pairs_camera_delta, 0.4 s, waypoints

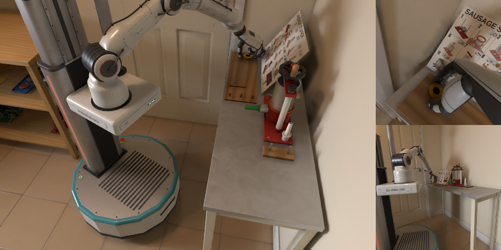R 354 -408 1548, 2 55 83, 100 -1 -1, 64, tips 21 23 177, 34 109 178, 9 108 177, -14 57 94, -30 55 85. Base. Camera 1594, -1 -70 -71

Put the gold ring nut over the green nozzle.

position x=-1 y=+1 z=+0 rotation rx=+0.0 ry=-0.4 rz=+0.4 grip=-9 thumb thumb_x=+0 thumb_y=+5 thumb_z=+0 index index_x=+0 index_y=-5 index_z=+0 middle middle_x=+0 middle_y=-3 middle_z=+1 ring ring_x=+0 ring_y=+0 ring_z=-1 little little_x=+0 little_y=+0 little_z=+0 | base forward=+0 left=+0 turn_left=+0.0
